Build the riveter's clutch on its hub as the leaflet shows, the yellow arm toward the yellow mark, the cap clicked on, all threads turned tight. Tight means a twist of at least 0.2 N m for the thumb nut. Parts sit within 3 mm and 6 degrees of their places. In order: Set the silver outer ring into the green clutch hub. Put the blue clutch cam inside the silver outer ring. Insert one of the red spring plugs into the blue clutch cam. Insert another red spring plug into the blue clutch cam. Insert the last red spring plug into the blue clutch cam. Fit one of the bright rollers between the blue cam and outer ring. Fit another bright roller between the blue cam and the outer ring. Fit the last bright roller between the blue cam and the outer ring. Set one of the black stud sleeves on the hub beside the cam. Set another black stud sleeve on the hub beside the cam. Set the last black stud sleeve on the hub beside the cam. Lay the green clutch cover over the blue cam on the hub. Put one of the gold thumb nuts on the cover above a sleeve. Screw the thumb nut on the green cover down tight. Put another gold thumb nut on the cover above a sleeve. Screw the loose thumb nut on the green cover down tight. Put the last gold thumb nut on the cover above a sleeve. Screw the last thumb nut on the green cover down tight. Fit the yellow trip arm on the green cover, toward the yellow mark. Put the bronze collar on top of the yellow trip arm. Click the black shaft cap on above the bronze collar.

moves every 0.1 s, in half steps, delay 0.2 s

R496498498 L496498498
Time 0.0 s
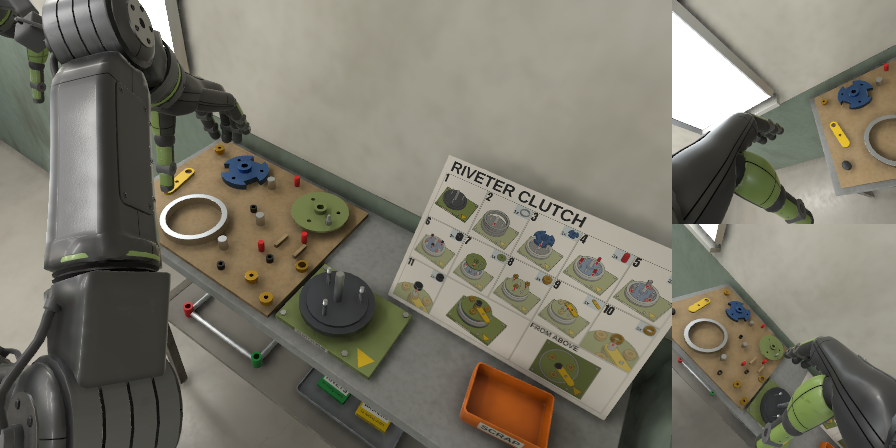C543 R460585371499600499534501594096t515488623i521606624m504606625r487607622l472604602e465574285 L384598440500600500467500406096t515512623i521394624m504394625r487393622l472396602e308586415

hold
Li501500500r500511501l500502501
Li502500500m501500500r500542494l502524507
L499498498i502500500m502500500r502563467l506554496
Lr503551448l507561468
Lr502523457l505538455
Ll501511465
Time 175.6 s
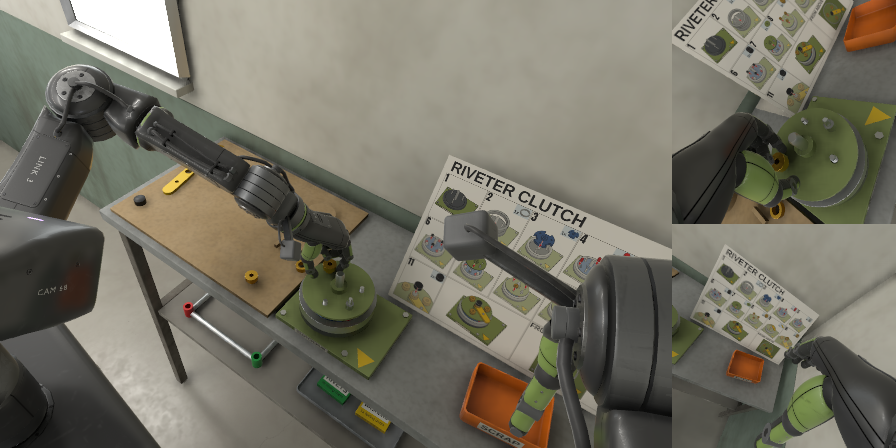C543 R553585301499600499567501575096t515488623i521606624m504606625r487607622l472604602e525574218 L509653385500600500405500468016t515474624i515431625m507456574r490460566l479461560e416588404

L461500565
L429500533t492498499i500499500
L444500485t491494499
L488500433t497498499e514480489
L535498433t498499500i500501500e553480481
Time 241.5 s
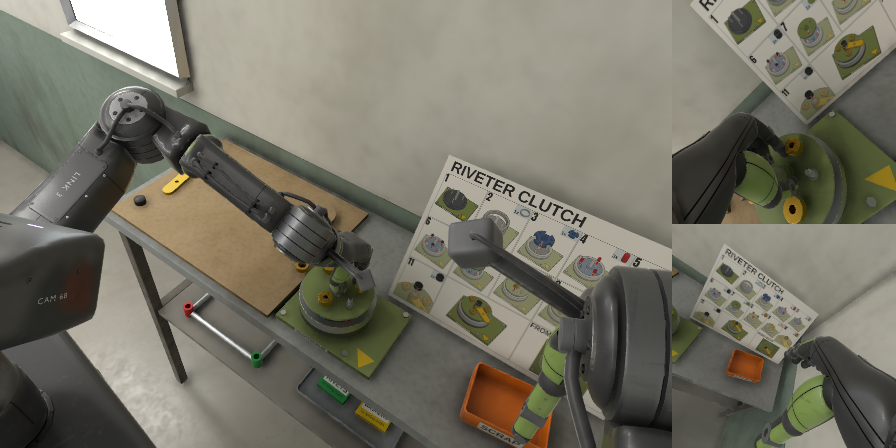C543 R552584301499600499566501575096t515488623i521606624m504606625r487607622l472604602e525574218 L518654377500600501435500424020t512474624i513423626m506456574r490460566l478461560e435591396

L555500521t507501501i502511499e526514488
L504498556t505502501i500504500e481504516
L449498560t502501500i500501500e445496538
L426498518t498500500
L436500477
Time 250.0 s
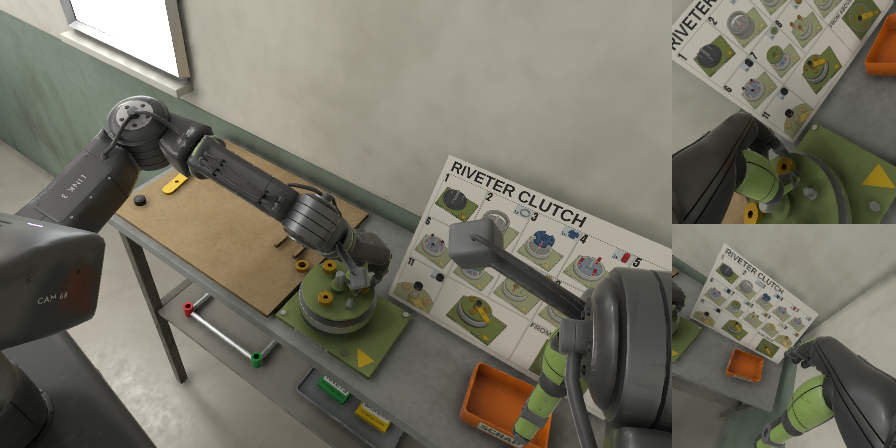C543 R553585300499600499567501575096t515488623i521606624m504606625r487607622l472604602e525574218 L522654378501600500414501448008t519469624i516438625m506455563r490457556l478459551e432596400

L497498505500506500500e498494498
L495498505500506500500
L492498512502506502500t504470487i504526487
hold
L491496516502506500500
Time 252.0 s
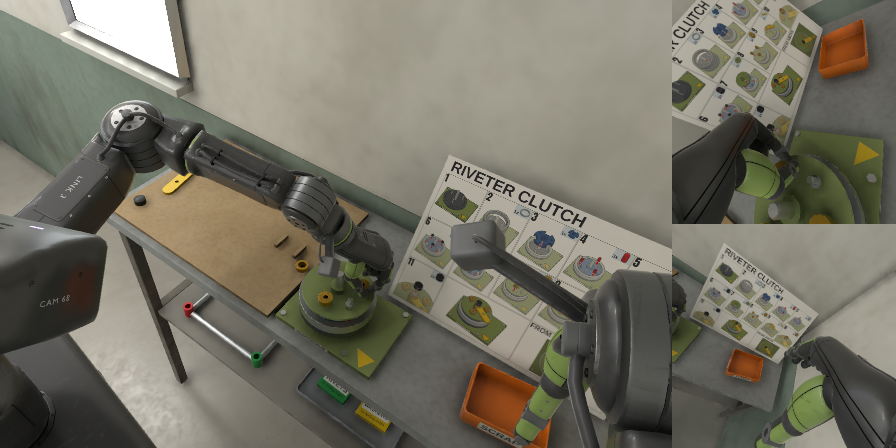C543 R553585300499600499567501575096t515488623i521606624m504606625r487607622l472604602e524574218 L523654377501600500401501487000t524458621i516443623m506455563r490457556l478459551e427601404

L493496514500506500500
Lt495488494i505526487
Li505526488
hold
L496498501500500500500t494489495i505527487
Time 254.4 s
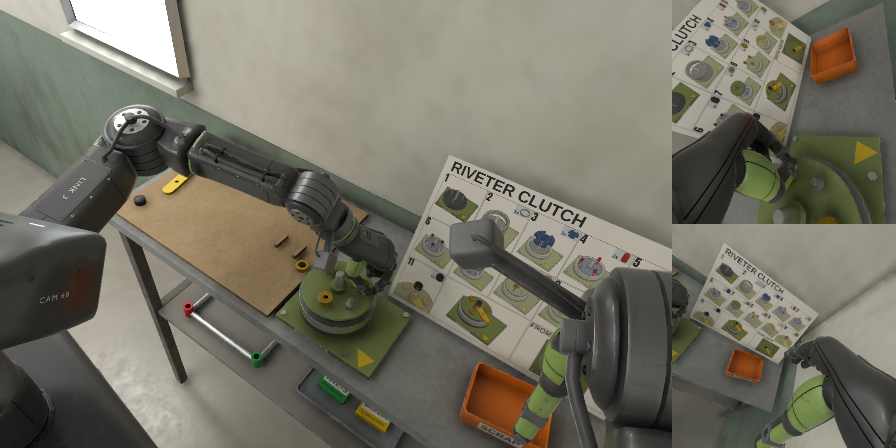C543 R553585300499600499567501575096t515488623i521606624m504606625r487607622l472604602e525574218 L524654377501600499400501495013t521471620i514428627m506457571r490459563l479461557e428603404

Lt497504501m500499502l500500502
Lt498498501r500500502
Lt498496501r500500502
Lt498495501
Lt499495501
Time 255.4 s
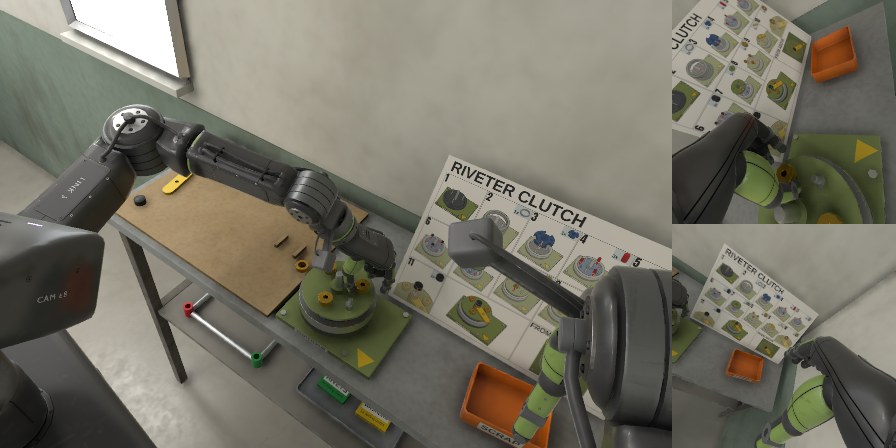C543 R553585300499600499567501575096t515488623i521606624m504606625r487607622l472604602e525574218 L524654377501600499400501495025t515479624i513423628m507456574r490459566l479461560e428603405

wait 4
L484498512502484502500
L474498520503470504500
L479498517502466502500
L486500511502466502500t497506500
L489500506500466500500t495508500
L491498504500466500500t494509500
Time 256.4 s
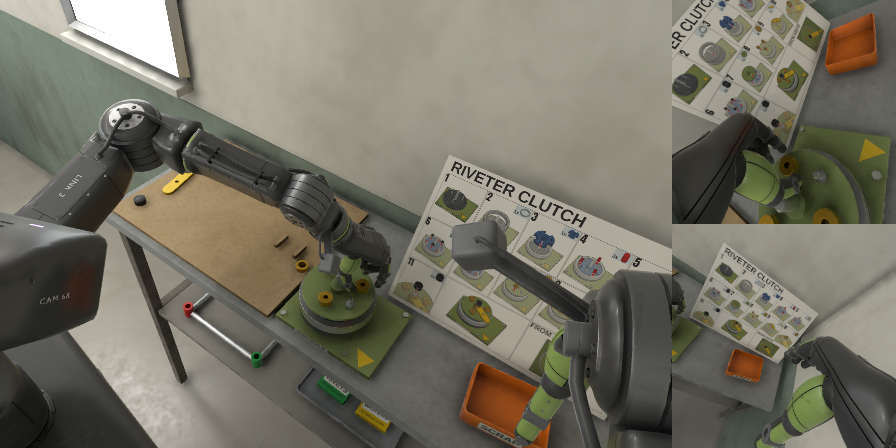C543 R554585300499600499567501575096t515488623i521606624m504606625r487607622l472604602e525574218 L521654380499600501403500474019t519473624i513423628m507456574r490459566l479461560e428599404

L494500501500466500500t494509501e519480484
L496502501502466500500t494510501
L494502501502466500500t495511501
L494502499500466500500t496511501
L494502499500466502500t497511501
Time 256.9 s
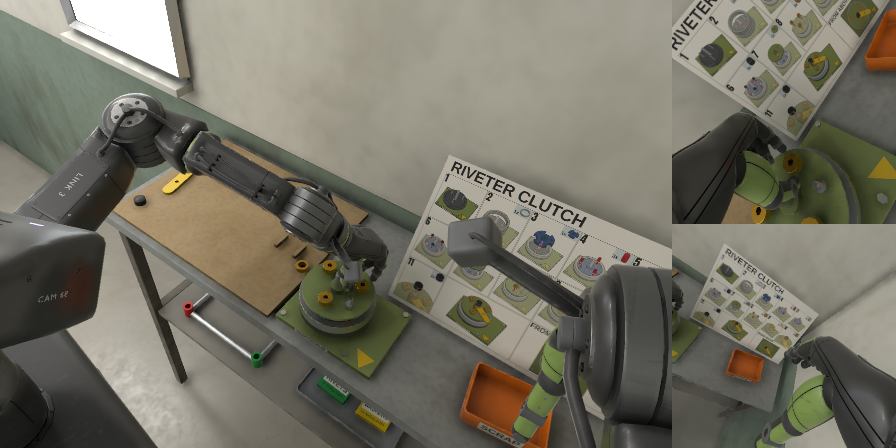C543 R553585300499600499567501575096t515488623i521606624m504606625r487607622l472604602e525574218 L521654381500600501419500442021t514476623i513423628m507456574r490459566l479461560e432595400

L496498501500466500500t498507501
L498496500502466500500t500502500
L498498500502468500500t502495500
L498498498500468500500t503493500e526490476
L498498498500468500500
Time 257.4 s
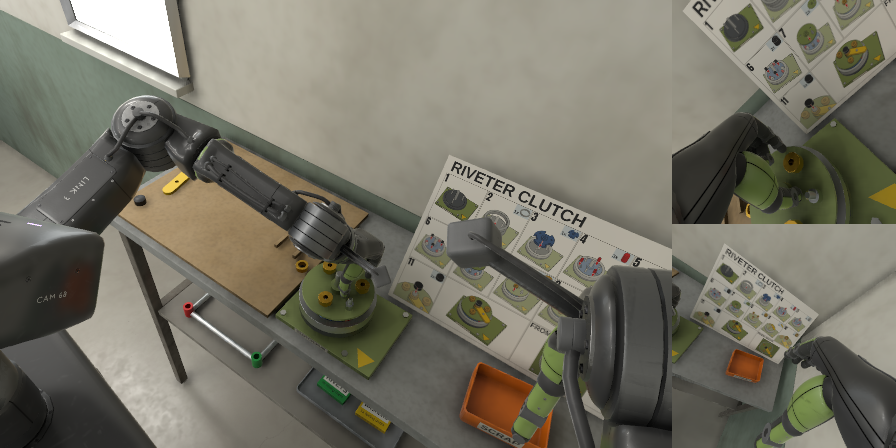C543 R553585301499600499567501575096t515488623i521606624m504606625r487607622l472604602e525574218 L520654381499600501439500421032t512487625i513423628m507456574r490459566l479461560e438594395

L498498498500480500500t502497500
hold
L496498501
hold
hold
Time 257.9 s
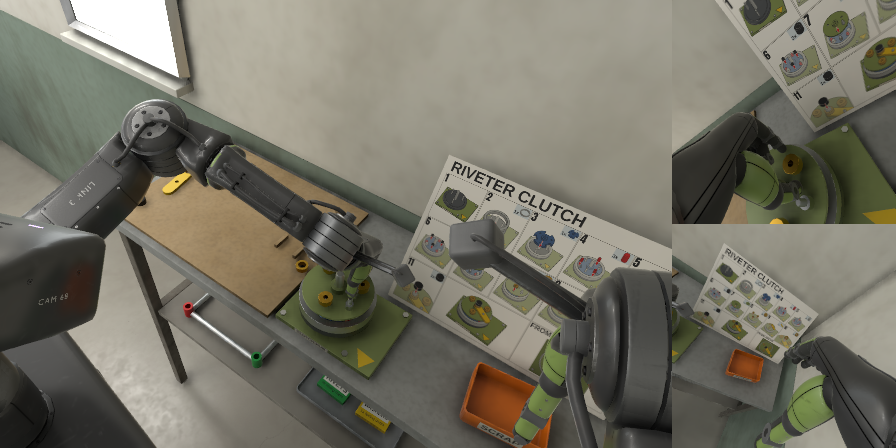C543 R553585300499600499567501575096t515488623i521606624m504606625r487607622l472604602e525574218 L520654380499600500454500411025t515480625i513423628m507456574r490459566l479461560e442593392

hold
Lt500495500i501518499
hold
L498498500500502500500t500495500i501516499
Lt500495500i501510499
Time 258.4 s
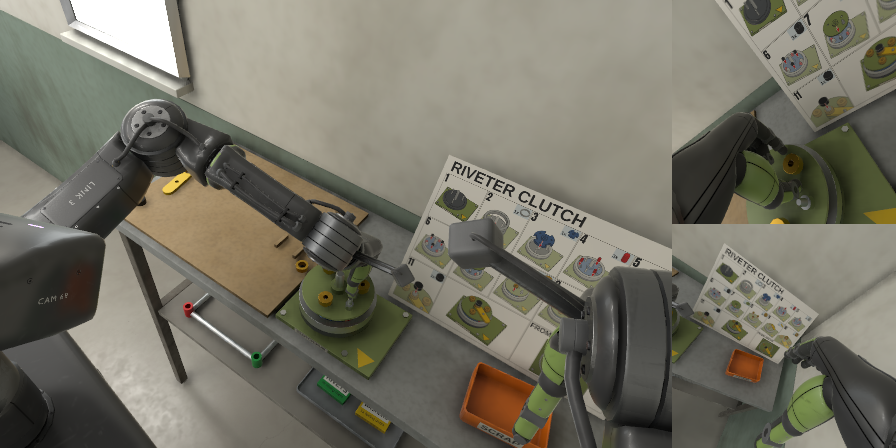C543 R553585300499600499567501575096t515488623i521606624m504606625r487607622l472604602e525574218 L520654380499600500454500411015t515477625i515436628m507456575r490459566l479461560e442593392

L498498500500504500500t500495500i500505499
L496498499500506500500t500494500i500505499
L495498497500512500500t500495498i501511497m500500499
L498498498500516500500t501488496i503521493m500500497r500500498l500500498
L498498498500520498500t501481494i505530489r500500497l501500497
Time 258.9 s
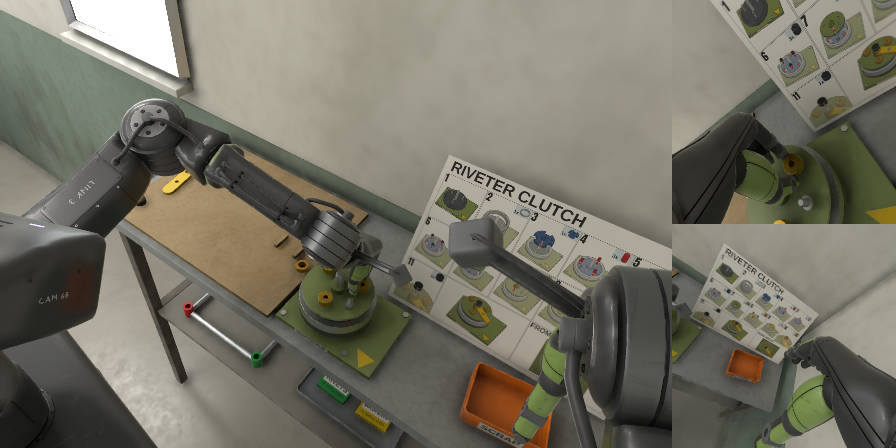C543 R553585301499600499567501575096t515488623i521606624m504606625r487607622l472604602e525574218 L520654381499600501449500414009t515471625i515439628m506456574r490459566l479461560e440593393

L497498496500522498500t502479493i505529488m500500497
L497498495500524500500m500500497r500500497l501499497
L499498494498524500500t501480493m500500497r500500497
L498498492498524500500m500500497l500500498
L498496492498524500500t499481493i505529488m500500497r500500497l500500498
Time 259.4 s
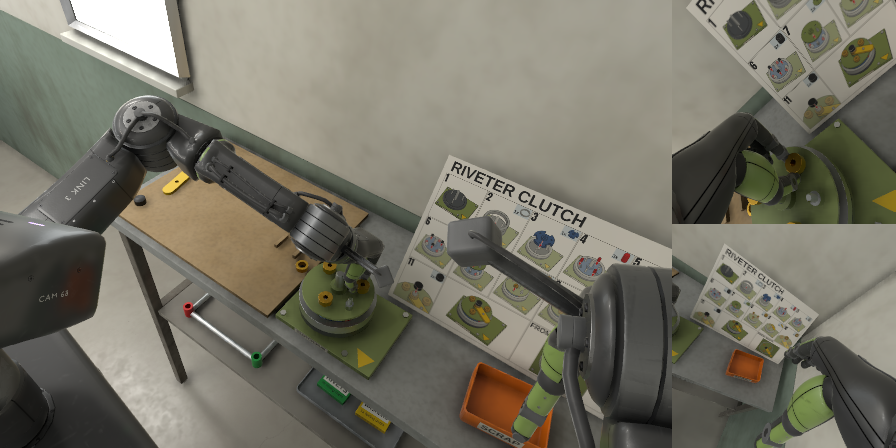C543 R553585301499600499567501575096t515488623i521606624m504606625r487607622l472604602e525574218 L520654381499600501433500426006t518470624i516442627m507456569r490459562l479460555e436594397

L498496492498518500500
L498498492498512498500t497481494m500500497r500499497l500499498e493496504
L498498492500510498500e495498503
L498496492500510500500m500500497r500499498l500499498e496502503
L500498490498510500500e496502503
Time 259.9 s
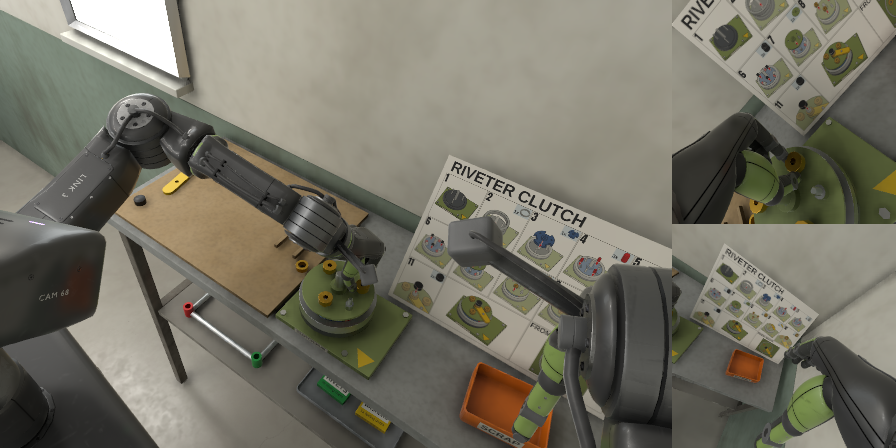C543 R553585301499600499567501575096t515488623i521606624m504606625r487607622l472604602e525574218 L520654382499600502424501435004t516468623i516443627m507456565r490459558l479460553e433594399

L499496486498510498500t505490496m500499498r500499498l500499499
L497496486498516498500
L497496486498520500500r499499499
L497496486498518500500
L498498498500496498500i505526489
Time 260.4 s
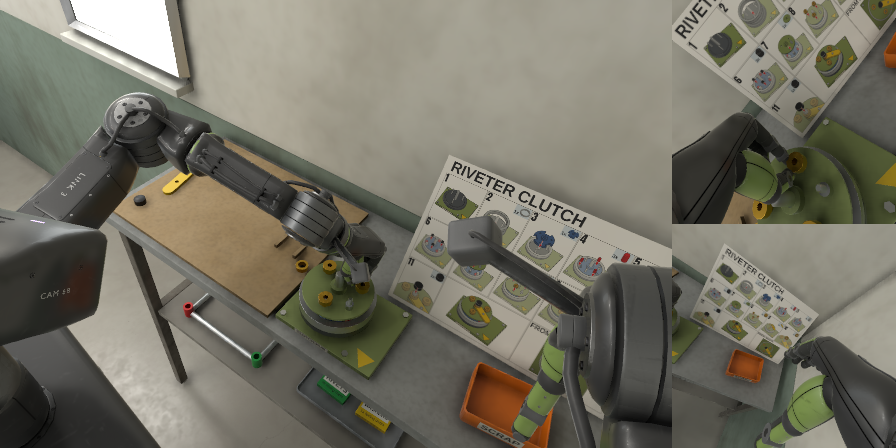C543 R553585301499600499567501575096t515488623i521606624m504606625r487607622l472604602e525574218 L520654382499600502417500445000t513464622i516445627m507455563r490458556l478458551e431595401

hold
Lt504487496
hold
hold
L496498493498504500500t505483494i505526487
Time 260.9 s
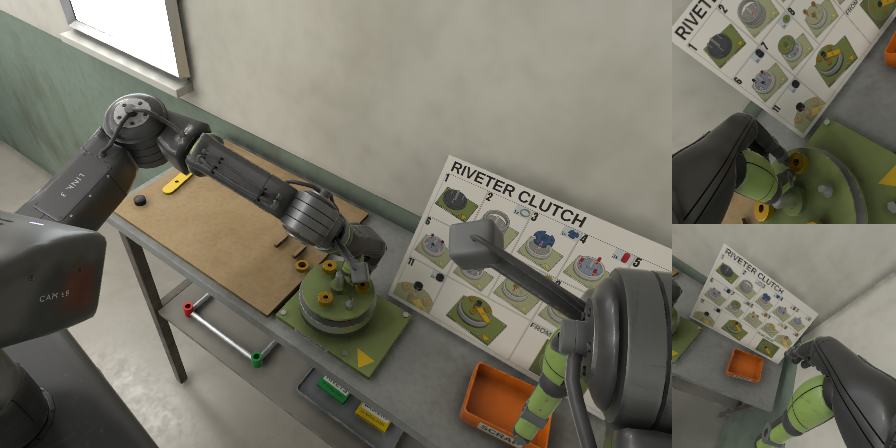C543 R553585300499600499567501575096t515488623i521606624m504606625r487607622l472604602e525574218 L520654383499600503418501443000t514465623i516448626m507455563r489457556l478458551e431596400

L496498493498508500500t506476490i507532482
L496498493500510498500t505476489i507533481
L498496488498510498500t504476489i507532482
L497496486498512498500
L498496488500514500500t501503504i500498501m500502512r501502510l501503509
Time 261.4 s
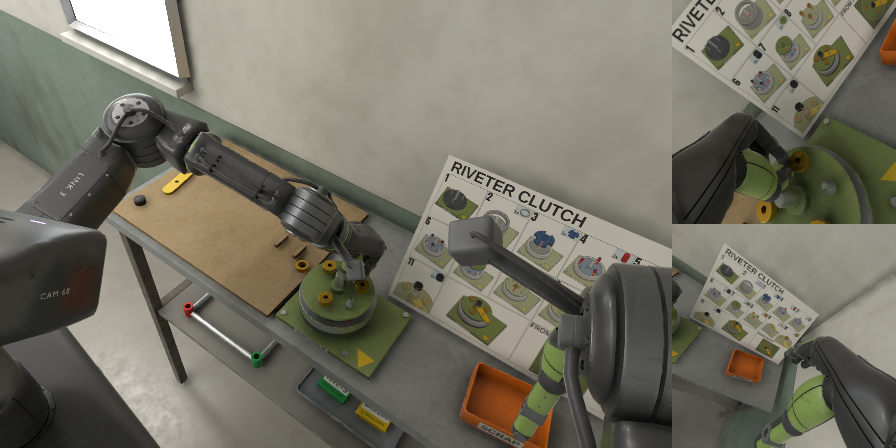C543 R553585301499600499567501575096t515488623i521606624m504606625r487607622l472604602e525574218 L520654384499600503415501447000t514459621i517451625m507455563r489457556l478458551e430596401

L498496488500516500500t502502504
L498498488498516498500t502500502i500499500
L498498492498514498500t502497500i501504499
L500498492498514500500t503488495i503518493m500499499r500500499l500499499
L500498492500514500500t504477489i506530486m500500497r500500497l501500497
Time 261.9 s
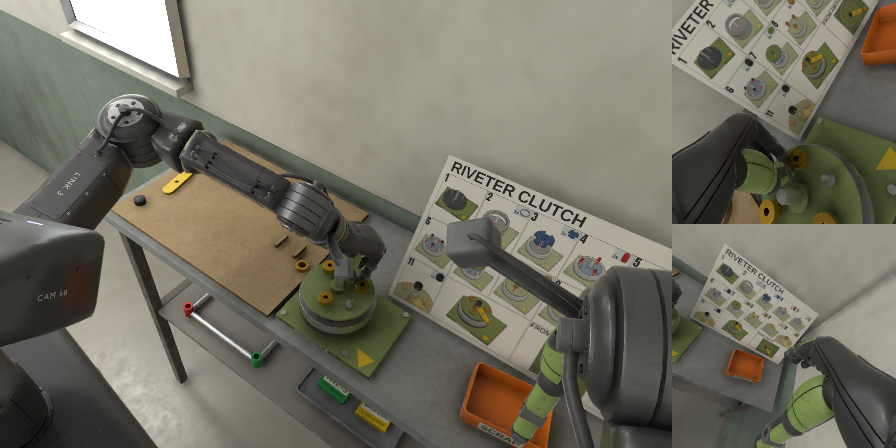C543 R553585301499600499567501575096t515488623i521606624m504606625r487607622l472604602e525574218 L520654383500600503408501460000t514459624i516446626m507457574r490459566l479461560e428598403

L500498492500516500500t505470484i508536480m500500497l501500497
L498498490498516498500t505472485m500500497r499500497l501500497
L498498490498514498500m500500497r499500497
L498498488498514500500m500500497l500500497
L498498488498516500500m500500497r500500497l500500498
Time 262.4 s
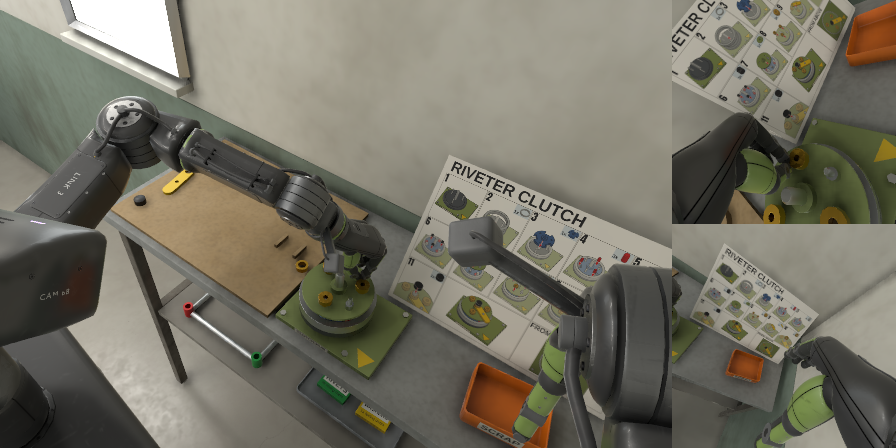C543 R553585301499600499567501575096t515488623i521606624m504606625r487607622l472604602e525574218 L520654383501600503404501472000t512455622i516448626m507456569r490460561l479461556e426600404

L498498488500516500500m500500497l500500498e496498501
Lm500500497r500499497l500499498
L498498488498504500500t507474486m500500497
Lm500500497r500499498l500499498
Lt506475486i507533481m500499498r500499498
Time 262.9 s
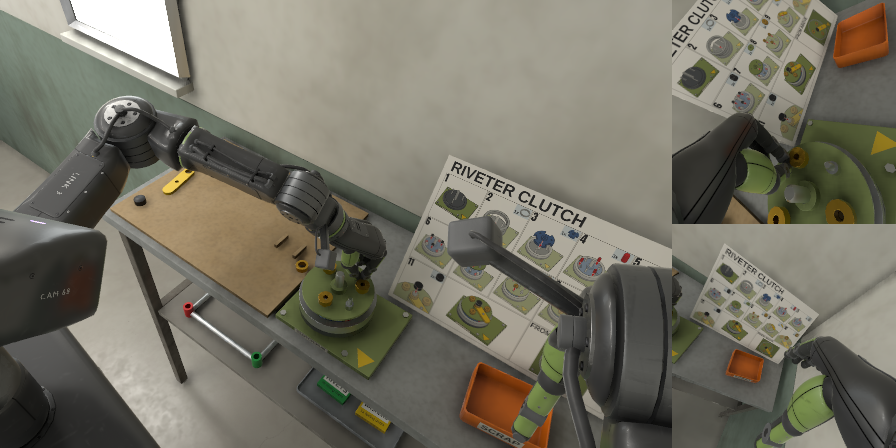C543 R553585301499600499567501575096t515488623i521606624m504606625r487607622l472604602e525574218 L520654384500600503402501479000t512455622i516448626m507456565r490459557l478460552e425600405

L498498498500500500500t505483491i506525487m500500497r500499497l500499498
Lt504492496i504517493m500499497l500499498
Lt503500499i502507498r500499498l500499498
Lt502503500i502503499m500499500r500498500l500499500
Lt501503500m500500503r500499502l501500502
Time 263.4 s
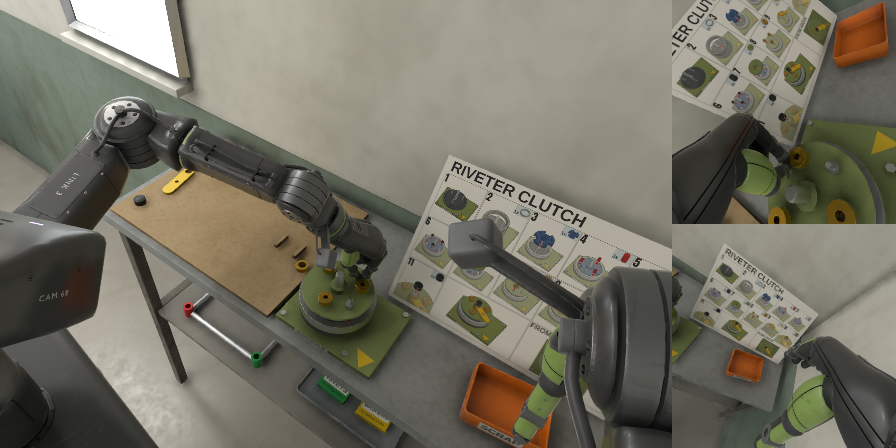C543 R553585300499600499567501575096t515488623i521606624m504606625r487607622l472604602e525574218 L520654384500600503402501479000t513457622i516448626m507455561r490458554l478459550e425600405

L498498498500500500500m500501505r500501504l501501503
Lm500501505r500501504l501501503
L495498497t501498499r500501503l501501503
Lm500500502
Lt501498500r500501501
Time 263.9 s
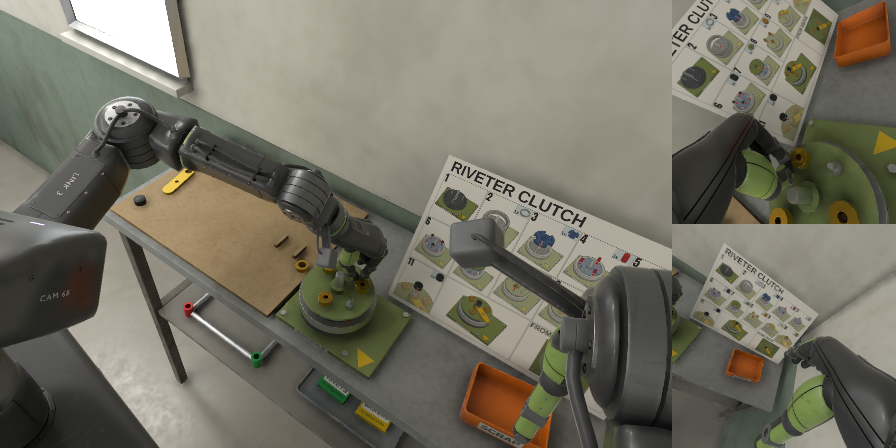C543 R553585300499600499567501575096t515488623i521606624m504606625r487607622l472604602e525574218 L521654384500600503402501479000t514461622i518449625m507456566r490458559l479459553e425600405

Lt501504501i500496501m500500502r500500502l500500502
Lt501513501i499484502m500500505r500500502l500500503
Lt500519501i498478502m500500506l500500503
Lt500517501i498477500m500500505r500500502l500500503
Lt501517501i498485498
Lt502517501i499494497r500500502
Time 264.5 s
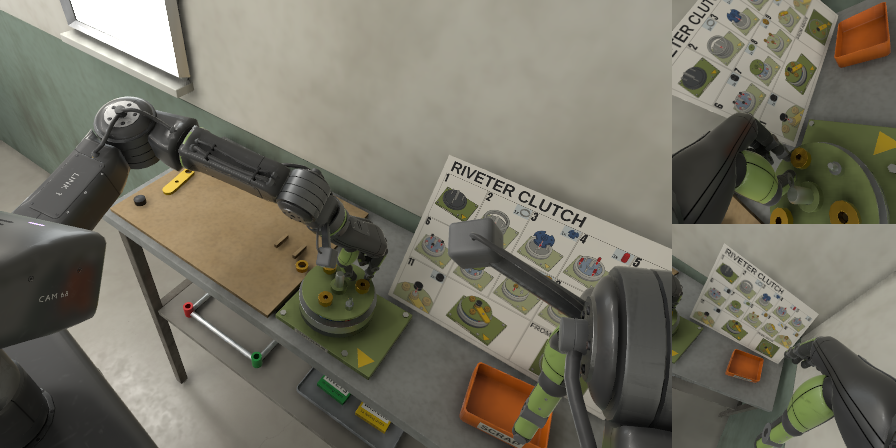C543 R553585301499600499567501575096t515488623i521606624m504606625r487607622l472604602e525574218 L521654384500600503402501479010t513469623i516432629m507456573r490459562l479460558e425600405

Lt503517502i499499499r499500502l500501501
Lt504518502
Lt504519502i500501500r500501501
Lt505519502i500501499r500501501
Lt506519502
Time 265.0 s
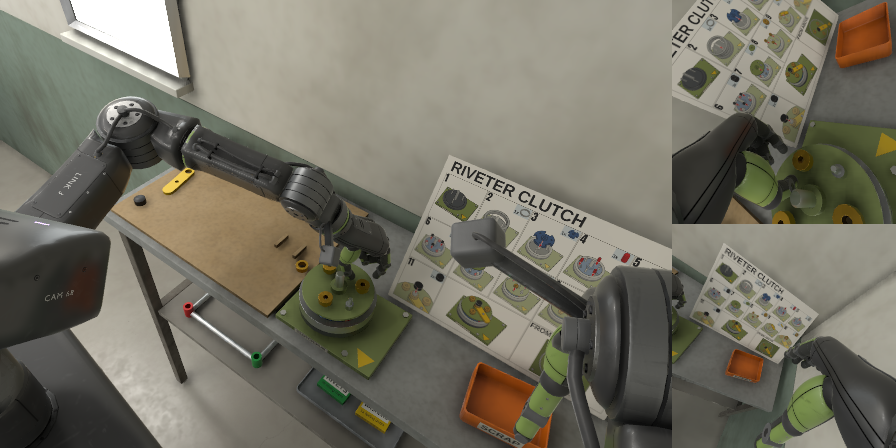C543 R553585301499600499567501575096t515488623i521606624m504606625r487607622l472604602e525574218 L522654385500600503402500479017t513473623i515426626m507456574r490459565l478461559e425600405

Lt506519501
Lt508517500r500500501
hold
Lt510512500
Lt511510500
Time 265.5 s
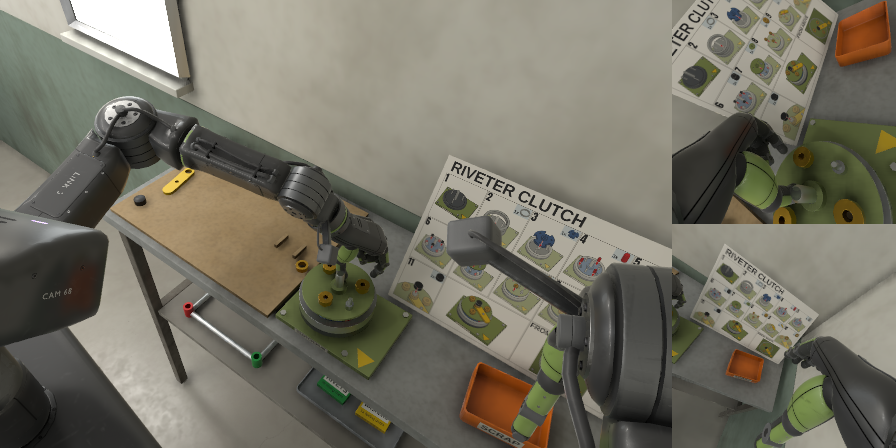C543 R553585301499600499566501575096t515488623i521606624m504606625r487607622l472604602e525574218 L521654385500600503402501480027t511484624i515427625m507456574r490460566l478461559e425600405

Lt512508501
Lt512507501
L494500489t513506501
L495498487t514505501
L495492487t514505501
L497486484t515504500
L497482486t515504500
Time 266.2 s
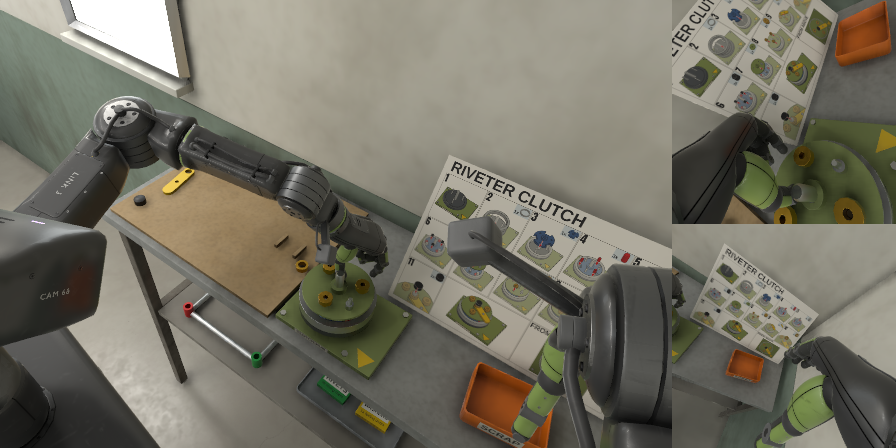C543 R553585301499600499567501575096t515488623i521606624m504606625r487607622l472604602e525574218 L520653385500600503402501480026t512483625i515427625m507456574r490460566l478461559e425600405

L497482486t515503500
L497486486t514502500
Lt513501500
Lt513501500
Lt513500500
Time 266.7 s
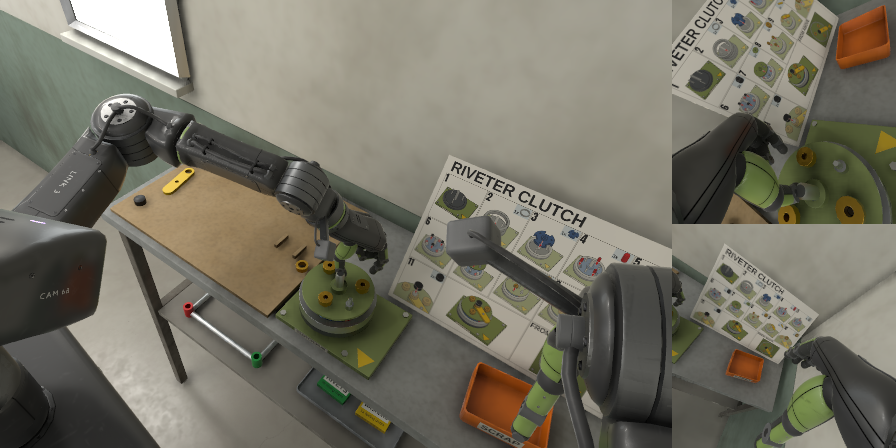C543 R553585301499600499567501575096t515488623i521606624m504606625r487607622l472604602e525574218 L520651385500600503402501480026t515483625i515427625m507456574r490460566l478461559e424599405

Lt513499500
L501494485
L502492481498498500500t513499499
L505492474
L511492463496498499500t513498499
L513492454494498499500
L511500453t518496500
L508510458496498501500t522497501
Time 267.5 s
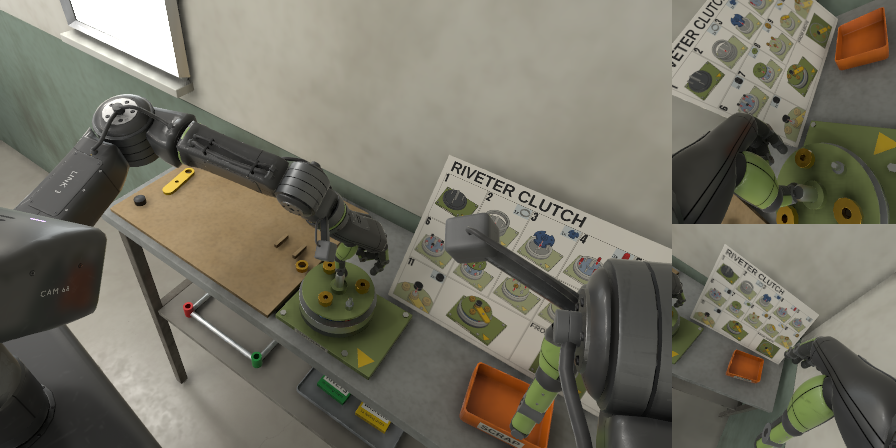C543 R553584302499600499566501575096t515488623i521606624m504606625r487607622l472604602e525574218 L521651383501600501402501480024t508481623i515427625m507456574r490460566l478461559e426599404

L501514487t501501501
L498508502t490501500
Lt489502500
Lt490502500
hold
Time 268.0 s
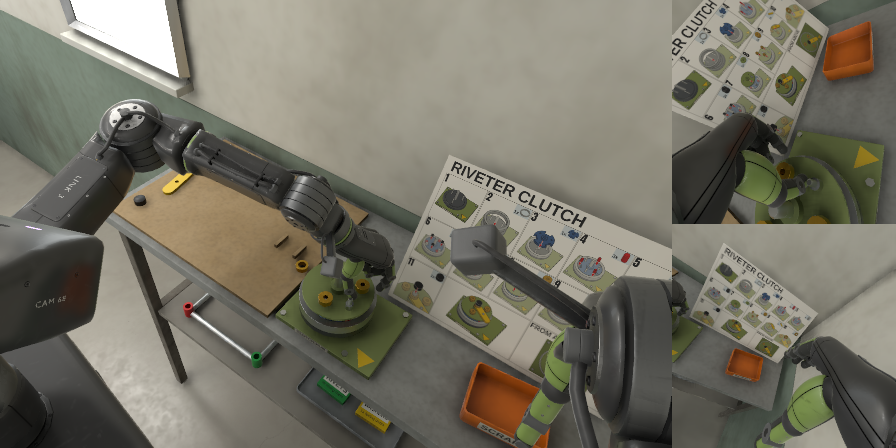C543 R553585300499600499567501575096t515488623i521606624m504606625r487607622l472604602e525574218 L522653377500600499402500480022t519479624i515427625m507456574r490460566l478461559e428600404

Lt499500500
hold
hold
hold
hold
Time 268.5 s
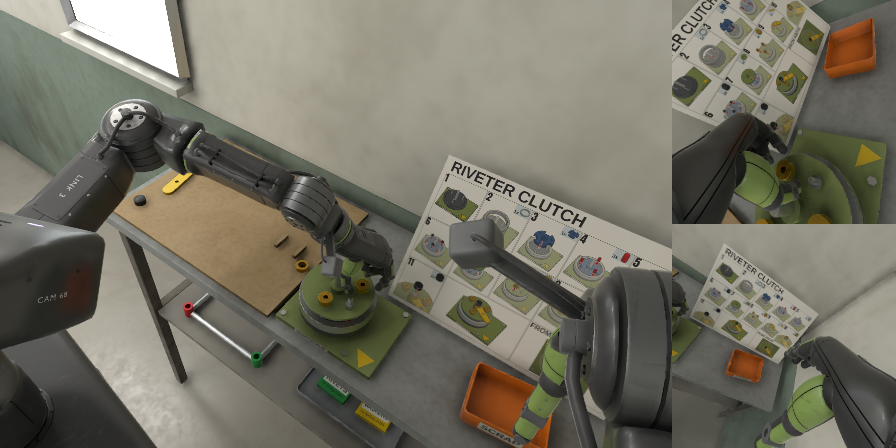C543 R553585301499600499567501575096t515488623i521606624m504606625r487607622l472604602e525574218 L522653377500600499402500479023t515479624i515427625m507456574r490460566l478461559e428600404

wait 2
L498496498500484500500
L498496500500468500500e514480487
L498498500500464500500
L498498498500464500500
L498498498500464500500
